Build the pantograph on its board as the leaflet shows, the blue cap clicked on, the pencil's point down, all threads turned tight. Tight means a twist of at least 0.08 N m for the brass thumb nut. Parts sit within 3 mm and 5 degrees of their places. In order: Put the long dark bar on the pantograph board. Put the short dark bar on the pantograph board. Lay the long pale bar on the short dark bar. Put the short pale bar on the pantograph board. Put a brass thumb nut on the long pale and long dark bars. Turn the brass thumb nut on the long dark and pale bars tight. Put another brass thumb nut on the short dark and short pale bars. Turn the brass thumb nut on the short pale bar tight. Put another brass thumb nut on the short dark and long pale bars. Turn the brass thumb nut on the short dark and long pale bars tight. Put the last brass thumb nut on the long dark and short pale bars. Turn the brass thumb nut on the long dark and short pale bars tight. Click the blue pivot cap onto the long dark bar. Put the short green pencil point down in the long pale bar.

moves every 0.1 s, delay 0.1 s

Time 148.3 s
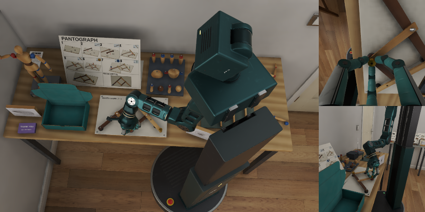C566 R466872384500600500553500585018t500483653i515509653m485509653e535808370

R500500500500519500500t500506497i493496496m508495495
R500500500500524500500t500512494i485492491m516491490
R500500500500526500500t500514493i483490489m518490489
R500500500500526500500t500511495i486492492m514492492
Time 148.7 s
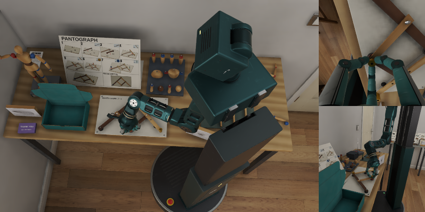C566 R466873384500600500570500572015t500484652i514508652m486508652e538809369

R500500500500526500500t500512494i485491491m516491491
R500500500500525501500t500513493i484490490m518489489
R500500500500525501500t500514493i482490489m521488487
R500500499500526500500
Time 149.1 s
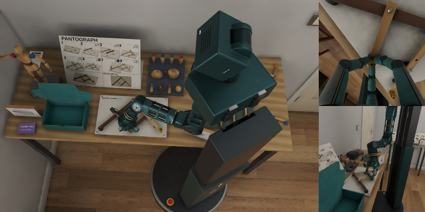C566 R466873384500600500591500542014t500485651i513507651m486508652e543809367

R500499499500525500500
R500499499500516501500
hold
hold
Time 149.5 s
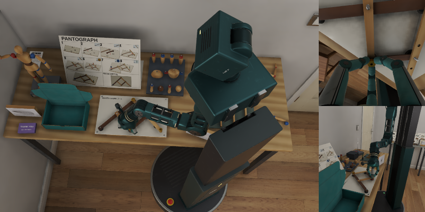C566 R466873384500600500599500512014t500484652i512507651m486508652e546809365

hold
R498500499500510500500
R498500499500518500500
R499499499500515500500
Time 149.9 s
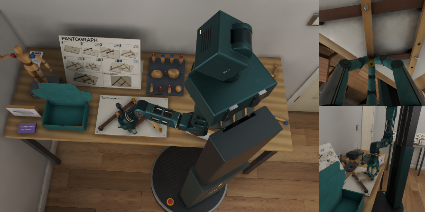C566 R466873384500600500600500507014t500484652i512507651m487508652e547809365

R499499500t500516491i483490490m518489488
hold
hold
hold
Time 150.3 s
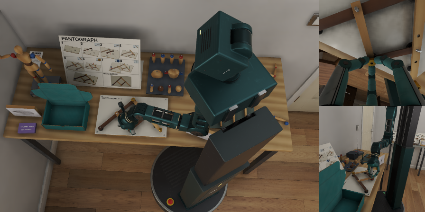C566 R466873384500600500600500494014t500484652i514508652m487507652e547809365

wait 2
Ri481489488m517489489
Rt500509496i488493494m511493494
Rt500502499i498499499m502499499
Rt500499500i501500500m499500500
Rt500498500i501501500m499501500
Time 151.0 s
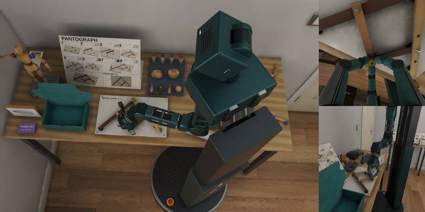C566 R466872384500600500600500494016t500484652i515509652m487508652e547809365

Rt500498500i501501500m499501500
Rt500498500i502501500m499501500
Rt500497499i503502499m497502499
hold
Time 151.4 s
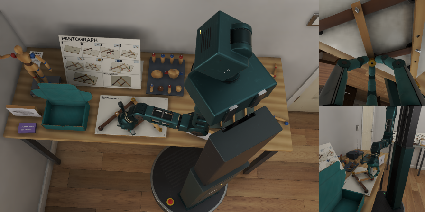C566 R466872384500600500600500494021t500481652i517510652m484509652e547809365

Rt500498500
Ri501501501m498501501
R500498500t500499501
R501491500t500499501m498501501
R502485502501498499500
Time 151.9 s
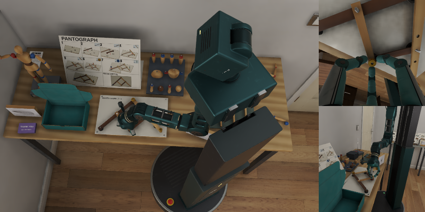C566 R466872384500600500600500494027t500479652i519511652m481511652e547809365

R506483507503492499500t500499500
R511485512505485499500
R516490517507479500500
R518493522507477502500
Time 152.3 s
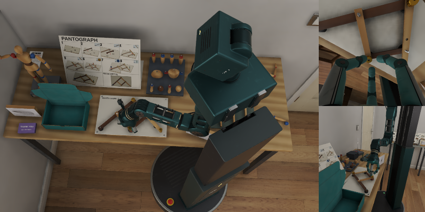C566 R468866386500600504600499505028t500477652i519511653m480511652e548809364

R520496526507476504500
R521497528508475506500
R522498528508476508500
R521499528509477510500
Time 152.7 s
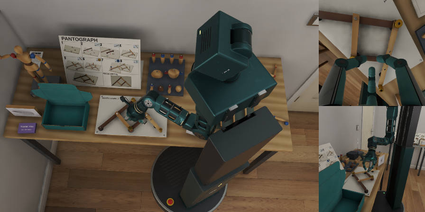C566 R476864397492599513593503538029t500477652i519511653m480511652e553808361

R522500528510479512500
R523501527511480512500
R525501527512480513500
R526501527514481513500
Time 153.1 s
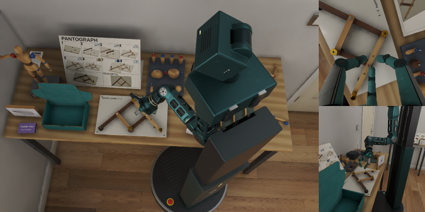C566 R484864408471594519576510564029t500477652i519511653m480511652e553808354

R528502525517483513500
R531503523519484511500
R535503519522485509500
R538503515524487506500
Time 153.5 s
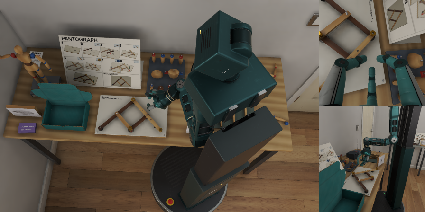C566 R495864418447580528555507583029t500477652i519511653m480511652e547808352

R542503509526488501500
R546503505528489496500
R550502499528491491500
R555502494527492485500
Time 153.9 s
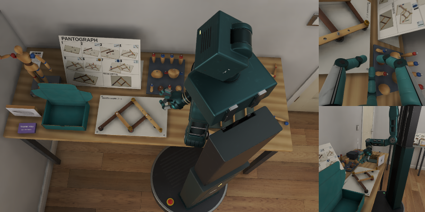C566 R512864423436563544540478589029t500477652i519511653m480511652e541808351

R559501489525491479500
R563500484521490475500
R565499481515489473500
R565499480508488471500
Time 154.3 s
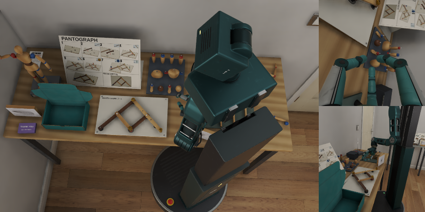C566 R535863420444559558519440578029t500477652i519511653m480511652e531806349

R566498480502485471500
R567498479497483471500
R566498479493481473500
R566498479490478474500
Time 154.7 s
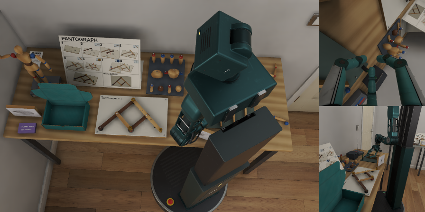C566 R562863411456573553480435573029t500477652i519511653m480511652e530807355

R567499480487475476500
R566500481485473477500
R567501481485471479500
R564503481487470480500
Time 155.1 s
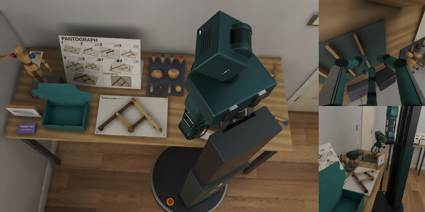C566 R588863402469591527438459567029t500477652i519511653m480511652e540809363

R560504482489470482500
R554506484492471483500
R547507487495474485500
R539509489497478487500
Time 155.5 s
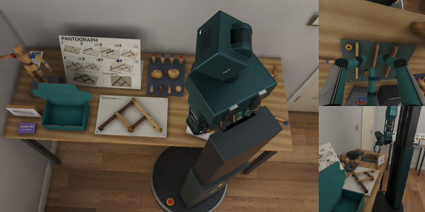C566 R612865394485599504409484539029t500477652i519511653m480511653e547809367

R529511492499483489500
R520513495501487491500
R511513498
R504511500500497497500
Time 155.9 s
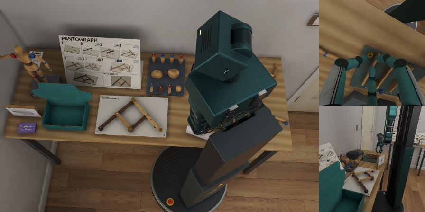C566 R625870390498600500401498514029t500477652i519511653m480511652e548809367

hold
hold
hold
R501500500
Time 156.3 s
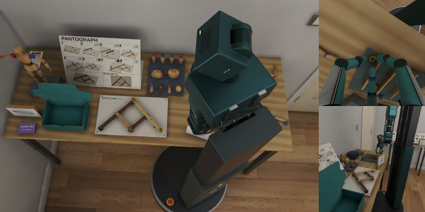C566 R626873390500600500401500512029t500477652i519511653m480511653e548809367

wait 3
R500504500
R501508500
R501511500
R501511500
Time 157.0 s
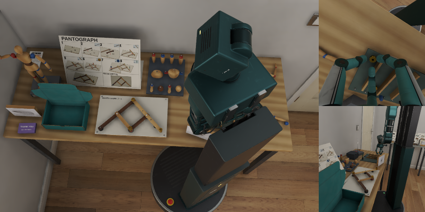C566 R626875390500600500401500512029t500477652i519511653m480511653e548809367

R501510500
R501507500
R500504499
hold
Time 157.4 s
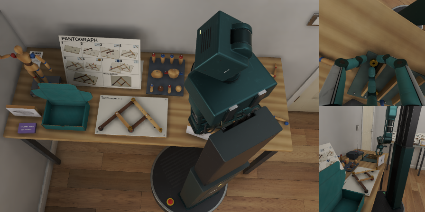C566 R627879390500600500401500512029t500477652i519511653m480511653e549809368

hold
hold
Rt500505500i495497500m504497500
hold
Rt500505500i495497500m504497500
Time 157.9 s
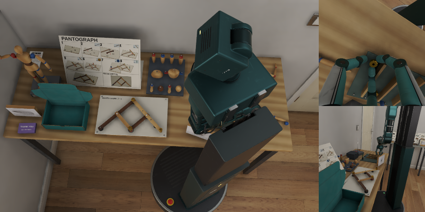C566 R627879389500600500401500512024t500480652i517510653m482511653e549809367

Rt500505500i495497500m505497500
Rt500505500i499500499m500500499
Rt500505500m500500499
Rt500505500
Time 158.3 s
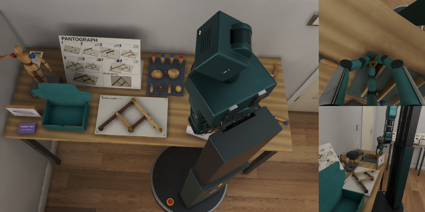C566 R627879389500600500401500512018t500486652i516509653m483510653e549809367

Rt500501500i496498499m503498499
Rt500503498i492495497m508496497
Rt500505497i489494495m511494496
Rt500505497m510495496
